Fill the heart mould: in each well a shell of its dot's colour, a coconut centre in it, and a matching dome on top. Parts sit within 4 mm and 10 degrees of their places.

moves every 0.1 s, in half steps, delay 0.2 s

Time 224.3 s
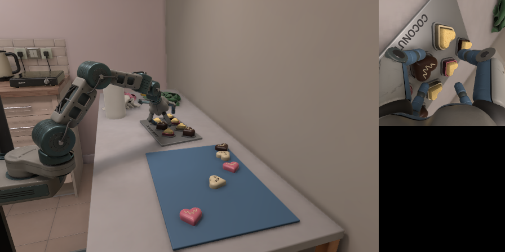C522 R463611573518576562583454533096t500442657i557500657m500557657r442500658e408541481

R524464394496512502500
R527482379497514500500t500498500
R526496373496514502500
R528500371496514502500
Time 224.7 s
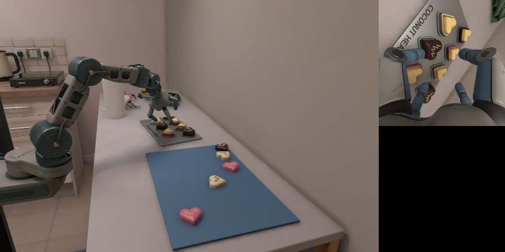C522 R467602557521578559585455528101t500440657i559500657m500559657r441500658e405535471

R528500371496514502500
R528500371496514502500e483496436
R529500373495514503500
R529500373495514503500
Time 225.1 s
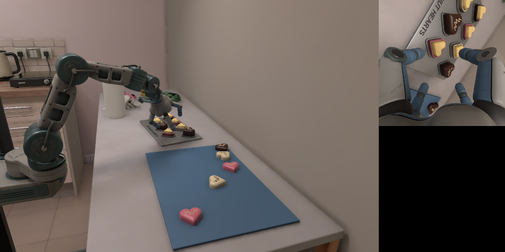C522 R472602533526579556588456521101t500440657i560500657m500560657r440500658e400532457

R528502374496514502500
R529502373497514503500
R529502370497514503500
R530500371496514502500
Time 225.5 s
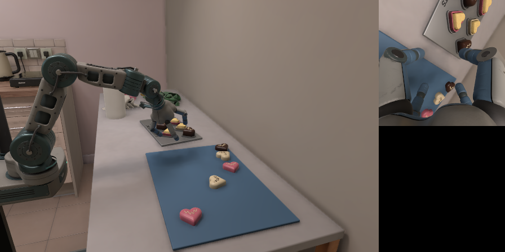C522 R479602503531581550590458512101t500440657i560500657m500560657r440500658e397531445

R529500373496516502500
R528500371497516503500
R529502373497514503500e509516452
R529502373495514503500e513520451
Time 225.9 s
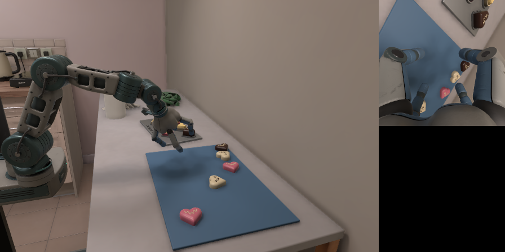C522 R485602476535582545592460503101t500440657i560500657m500560657r440500658e396531435

R528500371496514502500
R528500371497514503500
R529502373497514503500
R531502374497514503500
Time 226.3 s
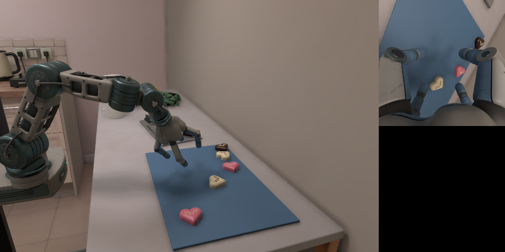C522 R491602448537584539592462495101t500440657i560500657m500560657r440500658e398535425

R528504374497516503500
R528510374497516503500
R525522387496512502500
R522534406497510500500
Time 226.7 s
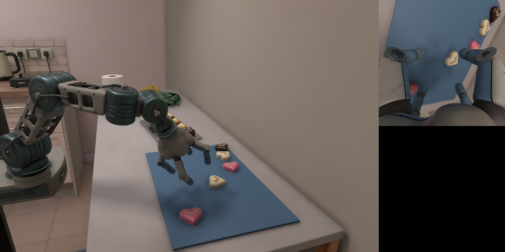C522 R496603425539586534592464487101t500440657i560500657m500560657r440500658e405541415

R516538438499508502500
R508536465
R505522488
R500508497
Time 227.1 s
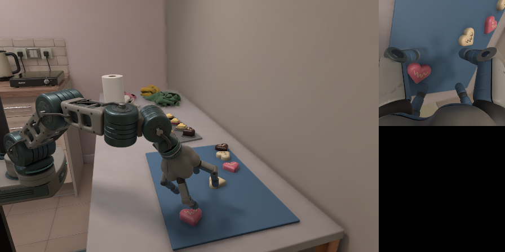C522 R500610404539587530592465480101t500440657i560500657m500560657r440500658e412551406

R500500500
hold
hold
R502502488
R502508476500500497500
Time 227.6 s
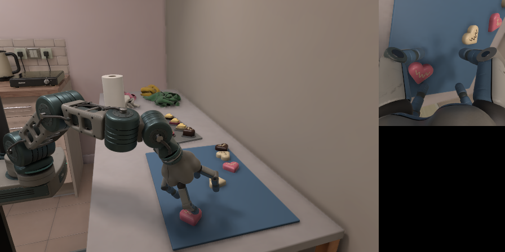C522 R501612403540587530592465480101t500440657i560500657m500560657r440500658e412552405

R505520470
R503528471e507530480
R503532484
R501528493
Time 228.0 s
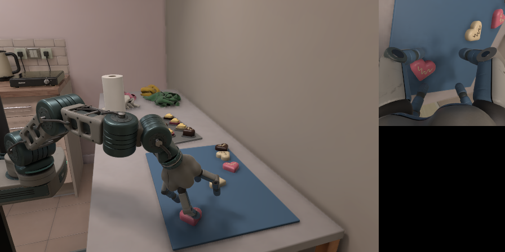C522 R501614399541586530591464480101t500440657i560500657m500560657r440500658e413554403

R500514500
hold
hold
Rt500501500i498500500m500498500r502500500
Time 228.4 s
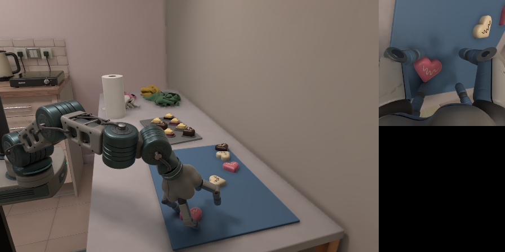C522 R501619397541586530591464480101t500440657i560500657m500560657r440500658e413557401

Rt500505500i493500500m500493500r507500500
Ri495500500m500495500r505500500
R500502500t500505500i495500500m500495500r505500500
Rt500502500
Rt500504499i493500499m500493499r507500499
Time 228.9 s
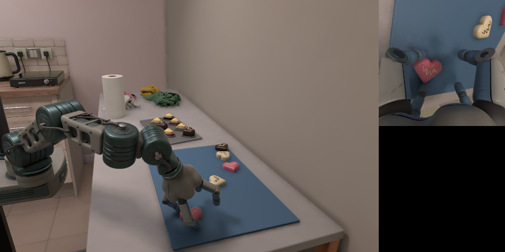C522 R502620397541586530591464480095t500443657i556500657m500556657r444500658e413557401

hold
R500502500t500505499i494500499m500494499r508500499
Rt500505500i496500500m500496500
Rt500504500i499500500m500499500r505500499
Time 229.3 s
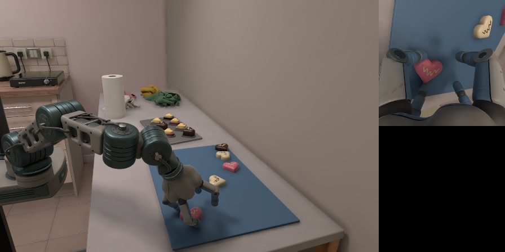C522 R502620397541586530591464480085t500446657i550500657m500550657r447500657e413557401

R500502500i501500501m500501501r503500500
Rt500503500i503500500m500503500
Ri501500500m500501500r504500500
Rt500502500i502500500m500502500r502500500
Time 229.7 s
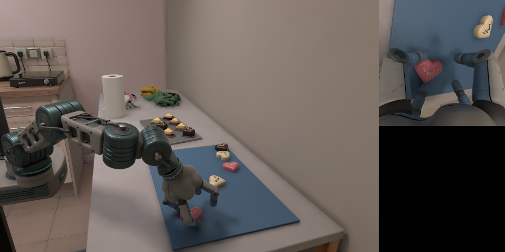C522 R502620397541586529591464480082t500447657i548500657m500548657r448500657e413557402

Ri501500500m500500501r503500500
hold
Rt500505500i496500500m500496500r508500500
Rt500506500i495500500m500495499r509500499
R500490500
R502468501t500506499i496500499m500497499r509500499
R499446517500506500500i499500500m500499500r507500499
R491432545500512500500t500502500i501500500m500501500r502500500
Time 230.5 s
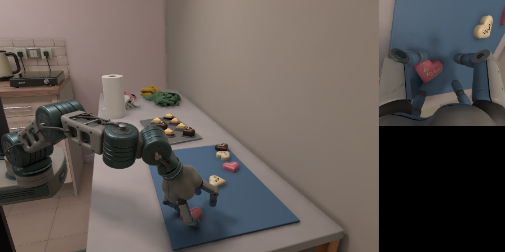C522 R501619397541587529591464480078t500448658i545500657m500545657r449500657e413557402

R484432578502520501500t500497501i506500501m500506501r495500501
R480450601502526501500
R485478576500518500500e450446552
R493494530
